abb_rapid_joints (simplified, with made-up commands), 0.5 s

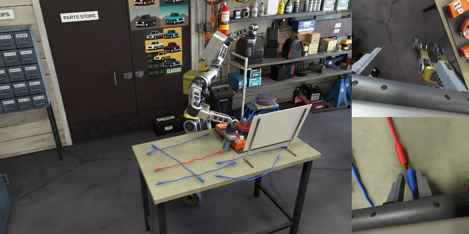R joints 65 72 -90 103 74 -84 -11, 345 -412 28, -19 -19 -96, -70 71 -1, 25. L joints -4 133 34 84 135 -115 19, 325 360 520, 0 0 -100, 0 -100 0, 110. Torso joints 479. Base. Camera 787 -2089 1151, -39 80 -45, 91 42 -4
T_ROB_R: MoveAbsJ [65.4,72.5,-90.1,102.8,73.5,-84.0,-11.0], v10, fine, tool0;
T_ROB_R: g_MoveTo 24.5;
T_ROB_L: MoveAbsJ [-3.6,133.4,33.8,83.6,135.2,-115.1,19.4], v10, fine, tool0;
T_ROB_L: g_MoveTo 110.0;
Set_torso [478.9];
Set_base [0.0,0.0,0.0];

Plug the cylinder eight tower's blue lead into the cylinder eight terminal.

T_ROB_R: g_MoveTo 0.0;
Set_base [-0.2,0.0,0.0];
